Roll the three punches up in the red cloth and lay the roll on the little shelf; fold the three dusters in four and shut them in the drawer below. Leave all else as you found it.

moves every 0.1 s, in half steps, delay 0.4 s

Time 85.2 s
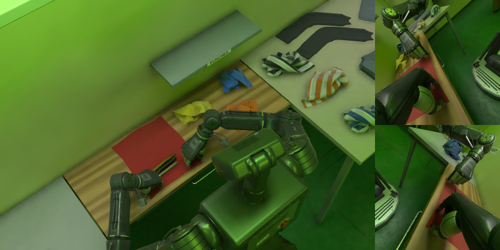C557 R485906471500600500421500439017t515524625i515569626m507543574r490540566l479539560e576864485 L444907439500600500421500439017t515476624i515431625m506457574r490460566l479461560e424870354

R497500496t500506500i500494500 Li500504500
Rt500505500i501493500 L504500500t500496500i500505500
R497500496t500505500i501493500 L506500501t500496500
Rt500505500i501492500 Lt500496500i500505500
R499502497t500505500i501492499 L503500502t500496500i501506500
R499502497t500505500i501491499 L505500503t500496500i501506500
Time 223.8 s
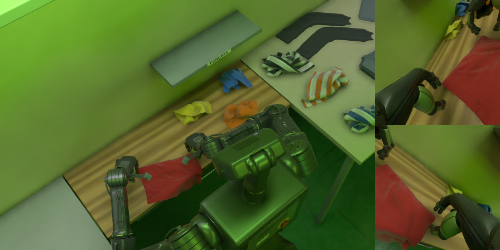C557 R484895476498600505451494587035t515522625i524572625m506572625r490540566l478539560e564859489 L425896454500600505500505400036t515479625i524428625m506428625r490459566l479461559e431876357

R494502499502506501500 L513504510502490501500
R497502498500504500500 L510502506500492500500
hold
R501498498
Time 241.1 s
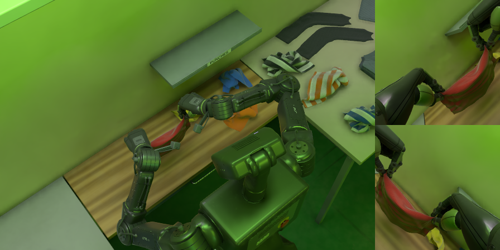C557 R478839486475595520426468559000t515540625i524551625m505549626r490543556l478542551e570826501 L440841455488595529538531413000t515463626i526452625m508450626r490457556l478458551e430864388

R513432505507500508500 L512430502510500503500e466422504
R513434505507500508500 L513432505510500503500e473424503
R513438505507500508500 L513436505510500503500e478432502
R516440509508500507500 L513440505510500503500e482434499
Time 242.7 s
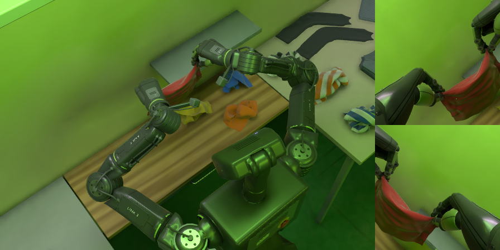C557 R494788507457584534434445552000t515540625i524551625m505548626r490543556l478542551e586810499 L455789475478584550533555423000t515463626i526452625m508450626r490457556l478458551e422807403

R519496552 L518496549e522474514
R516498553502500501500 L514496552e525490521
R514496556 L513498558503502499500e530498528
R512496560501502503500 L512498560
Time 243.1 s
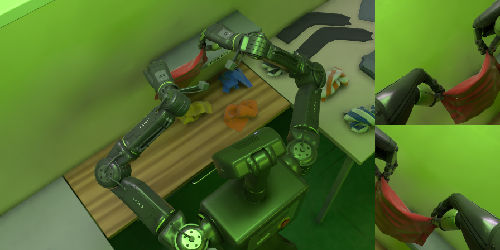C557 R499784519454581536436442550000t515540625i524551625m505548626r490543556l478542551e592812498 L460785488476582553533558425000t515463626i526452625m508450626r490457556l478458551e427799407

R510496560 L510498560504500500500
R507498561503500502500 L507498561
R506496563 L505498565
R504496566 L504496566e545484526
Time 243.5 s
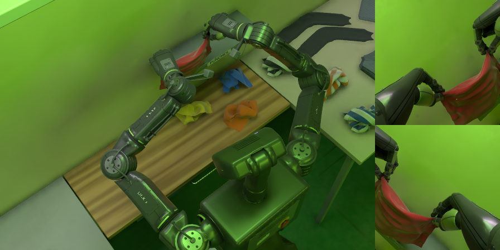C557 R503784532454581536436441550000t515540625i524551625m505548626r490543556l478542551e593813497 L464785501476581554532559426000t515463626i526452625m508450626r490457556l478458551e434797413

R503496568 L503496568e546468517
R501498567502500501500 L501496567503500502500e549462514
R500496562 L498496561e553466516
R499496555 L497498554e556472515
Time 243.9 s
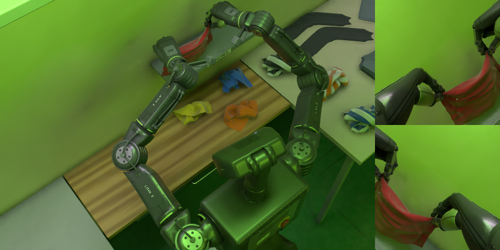C557 R504784547453580537437440549000t515540625i524551625m505548626r490543556l478542551e591814498 L465785516476580555532560427000t515463626i526452625m508450626r490457556l478458551e442796419

R498494540 L497496542e553480516
R499496530502502501500 L498494529e542490510
R499494513 L498496512e527494509
L498498499503500499500
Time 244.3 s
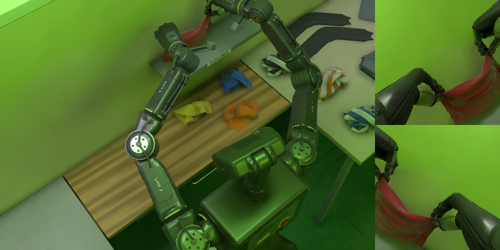C557 R505784562453580537437440549000t515540625i524551625m505548626r490543556l478542551e585813500 L466785531475580555532560427000t515463626i526452625m508450626r490457556l478458551e453788422

R499494493502500501500
hold
L498496495
hold
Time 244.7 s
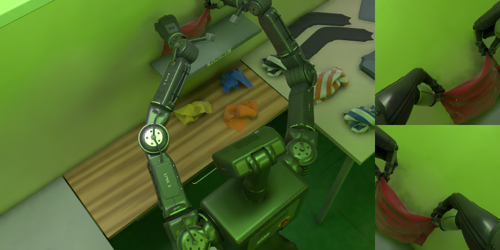C557 R504784568452579538438439549000t515540625i524551625m505548626r490543556l478542551e582812500 L465785537475579556532561427000t515463626i526452625m508450626r490457556l478458551e458786423

hold
hold
hold
hold
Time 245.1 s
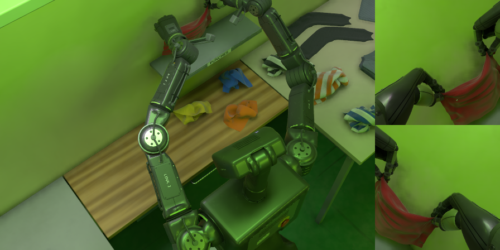C557 R504784568452579538438439549000t515540625i524551625m505548626r490543556l478542551e582812500 L465785537475579556532561428000t515463626i526452625m508450626r490457556l478458551e458786423

R500502496 L499502493
R501508494 L501510494e500500500
R501516494 L501518494e497498498
R504520493 L502518492e495500497
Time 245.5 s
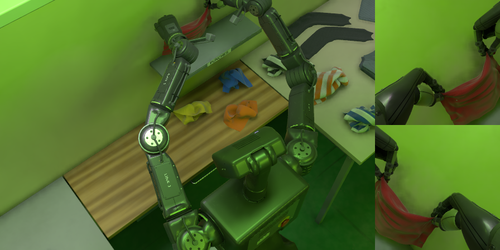C557 R504784568452579538438439549000t515540625i524551625m505548626r490543556l478542551e582812500 L465785537475579556532561428000t515463626i526452625m508450626r490457556l478458551e458786423

R503520490 L501520489
R504518489 L502520488
R507518488498500499500 L505520487498500499500
R508518486 L506518485
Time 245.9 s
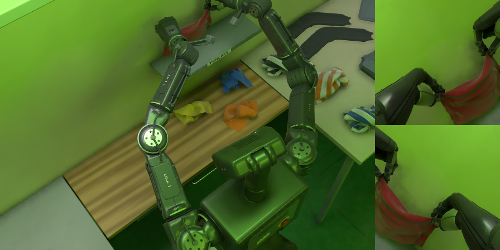C557 R505787568452579538438439549000t515540625i524551625m505548626r490543556l478542551e585814500 L466788537475579556532561428000t515463626i526452625m508450626r490457556l478458551e456786422

R508516486498500499500 L509518484498500499500
R509516484499500497500 L509518484498500499500
R510516483 L510518483498500499500
R510516483498500499500 L508516482498500499500
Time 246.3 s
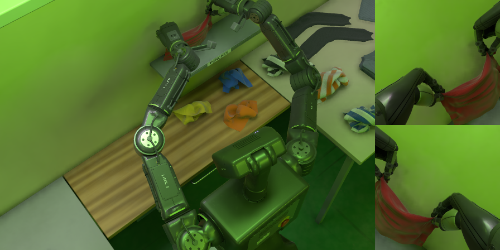C557 R506792566453580538438439549000t515540625i524551625m505548626r490543556l478542551e588818499 L467793535476579556532561427000t515463626i526452625m508450626r490457556l478458551e453787422

R510516483498500499500 L508516482498500499500
R510516483 L508516482
R510516483499500497500 L510516483498500499500
R510514483 L510516483497500498500
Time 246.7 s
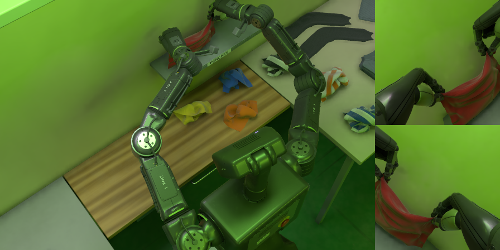C557 R508797564454580537437440550000t515540625i524551625m505548626r490543556l478542551e592820498 L469798533476580555532560427000t515463626i526452625m508450626r490457556l478458551e451789421

R512514484497498498500 L510514483e500500500
R512514484e520500493 L510514483498500499500e499496497
R510514483499500497500 L511514481e499502502
R511512481 L511514481498500499500
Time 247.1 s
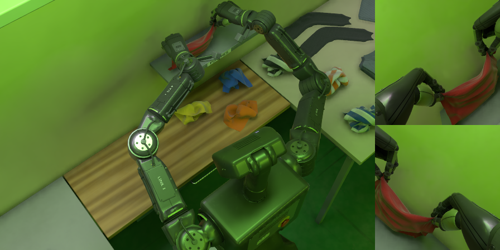C557 R510801561455581537436442550000t515540625i524551625m505548626r490543556l478542551e597822496 L471802530476581554533559426000t515463626i526452625m508450626r490457556l478458551e449790421

R510512483498500499500 L508512482497500498500
R509510484498500499500 L506510485
R507508488 L507506488
R503504490 L506504490
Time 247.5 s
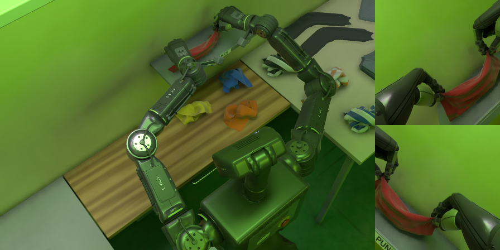C557 R512805558456582535435443551000t515540625i524551625m505548626r490543556l478542551e602822494 L473806527477582553533557425000t515463626i526452625m508450626r490457556l478458551e448790420

R504500493 L502500492
hold
R500496496
hold
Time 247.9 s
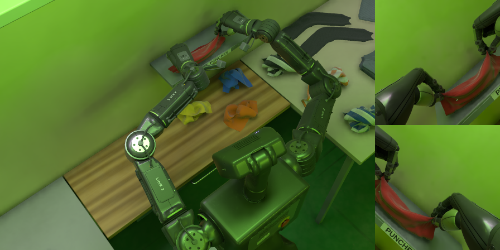C557 R514808556456583535435444551000t515540625i524551625m505548626r490543556l478542551e604823493 L475809525477583551533556424000t515463626i526452625m508450626r490457556l478458551e447791420

hold
hold
R498496495
R498494492
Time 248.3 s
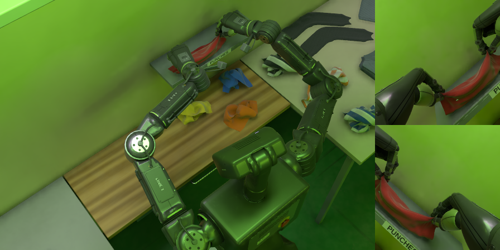C557 R514808555456583535435444552000t515540625i524551625m505548626r490543556l478542551e605823493 L475809525477583551533556424000t515463626i526452625m508450626r490457556l478458551e447791420

hold
hold
hold
R499502497497500496500 L500502496497500498500
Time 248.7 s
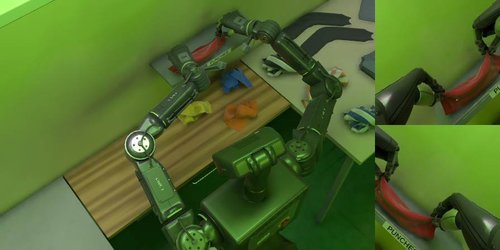C557 R514808555456583535435444552000t515540625i524551625m505548626r490543556l478542551e605823493 L475809525477583551533556424000t515463626i526452625m508450626r490457556l478458551e447791420

R499508497496500495500 L499508497495500497500
R498514499495500493500 L497512498492500498500
R497514501493500492500 L496514500490502497500
R494510503493500492500 L495512502490502494500
R490508506494500490500 L493508505490500494500
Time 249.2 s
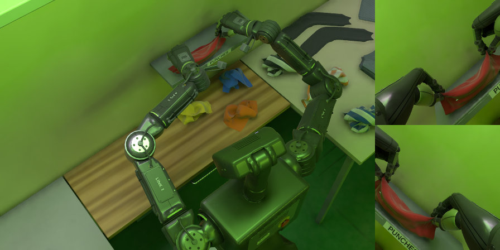C557 R514808555457584534434446552000t515540625i524551625m505548626r490543556l478542551e604823493 L475810524478584550534554423000t515463626i526452625m508450626r490457556l478458551e447791420

R489506512492500489500 L488504509490500494500
R487504515492500489500 L485504514489500496500
R487504515493500492500 L482504515489500496500
R488504514493500492500 L486506513491500495500
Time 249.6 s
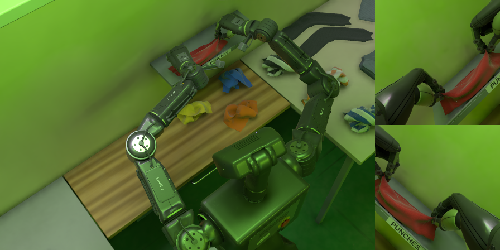C557 R513812556462588530431452555000t515540625i524551625m505548626r490543556l478542551e600822495 L474814525481588544535548419000t515463626i526452625m508450626r490457556l478458551e448793421

R490508513494500490500 L486506508491500495500
R490508510496500491500 L487508507490500497500
R491510511495500493500 L486510508490500497500
R491510511493500492500 L488512509491500495500
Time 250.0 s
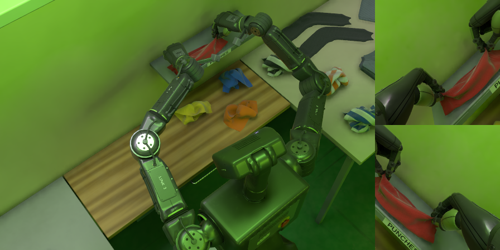C557 R511814560469592524428461557000t515540625i524551625m505548626r490543556l478542551e593821498 L471815529484592536536539416000t515463626i526452625m508450626r490457556l478458551e452794423

R492510509493500492500 L490512506493500496500
R494510506495500493500 L492510502493500496500
R495506504498500495500 L493508501495500497500
R496504503498502495500 L494504499497500498500
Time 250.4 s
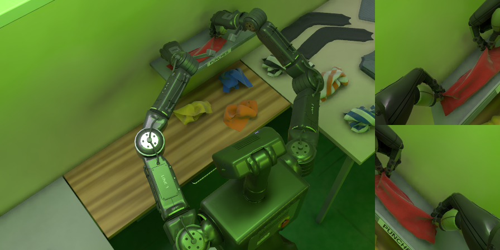C557 R509816563475595520426468559000t515540625i524551625m505548626r490543556l478542551e587819499 L469818531487595529538532413000t515463626i526452625m508450626r490457556l478458551e456795425

L497502498
R499498497500500500500
hold
hold
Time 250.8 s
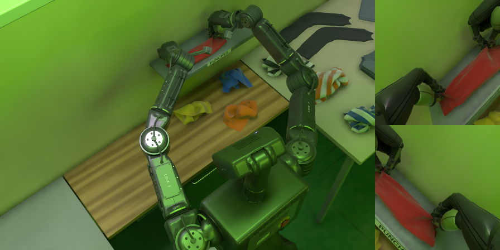C557 R508819565480597516424474560000t515540625i524551625m505548626r490543556l478542551e583818500 L467821533490596524538527412000t515463626i526452625m508450626r490457556l478458551e458797427

hold
hold
R499498497 L497498494
hold
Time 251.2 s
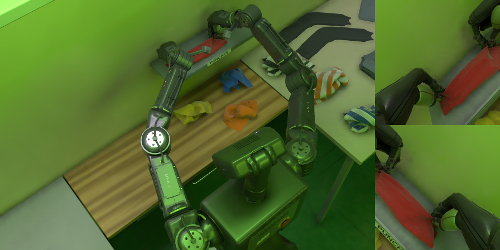C557 R508819565480597516424475560000t515540625i524551625m505548626r490543556l478542551e583818500 L467821533490597524538526411000t515463626i526452625m508450626r490457556l478458551e458797427

L497498494
R499498497
hold
hold
hold
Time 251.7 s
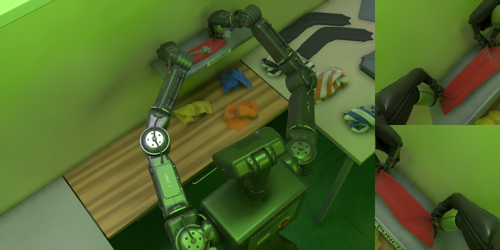C557 R508819565480597516424475560000t515540625i524551625m505548626r490543556l478542551e583818500 L467821533490597524538526411000t515463626i526452625m508450626r490457556l478458551e458797427

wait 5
R500498496
R500500496t502519492i498494497m500493495r500499501l501499501 L500500496t502478491i496506497m497507495r500500501l500500501
Rt500503497i499505500m501506498r500498503l501498503 Lt500494496i498494500m499496498r500503503l500500503
R500500496t500489499i500513501m501515500r500498508l501497506 L499502493t500508498i499484501m499485500r500502506l500501505
R502500497t499485500i500514501m500516500r500499505l501498506 Lt500512499i499483501m500484500r500501508l501502507
R500500496t499485501i500511500m500514500l500499504 L498500495t500514500i499485499m499486500l501502505
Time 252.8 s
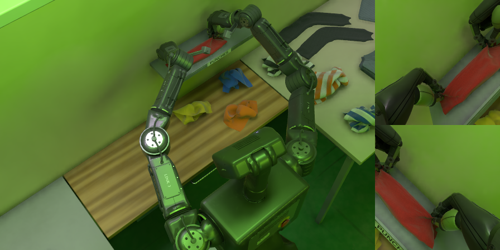C557 R508820565480597516424475560000t515540625i524551625m505549626r490543556l478542551e583818500 L466821532490597524538526411000t515463626i526452625m508450626r490457556l478458551e458797427

R500500496t500494500m500506499r500500502l500500503 L498500495t500506501i499493500m499494500r500500504
Ri500501499m500502500 L501500494m500499500
R502500497r500500502 L501500494t500499500l500500501
Rr500500502 L501500494i500501500
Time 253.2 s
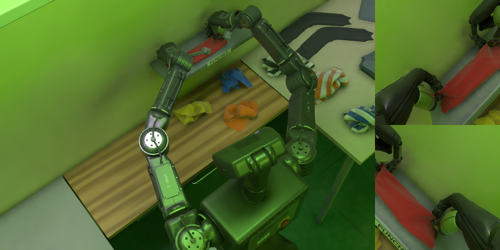C557 R508820565480597516424475560020t515529624i524565626m506564626r490541563l479539557e584819500 L466822532490597524538526411020t515471624i524436626m507436625r490460563l478460558e457797426

L498500495
hold
hold
hold
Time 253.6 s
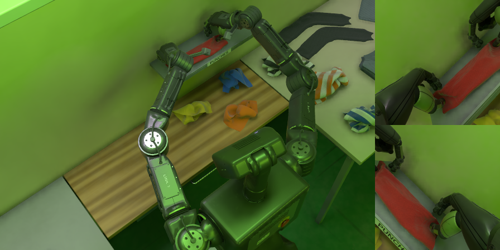C557 R508821565480597516424475560026t515526624i524567625m506568625r490541565l479539560e584819500 L467822532490597524538526411026t515474624i523432626m506433625r490460566l479461559e456797426

R500482496 L501480494
R502468497502500501500 L500462491502500501500e513478501
R505456496503500504500 L498452487503500502500e507472495
R507454495503498504500 L495450484505500503500
R512458495503494504500 L496458479503508502500
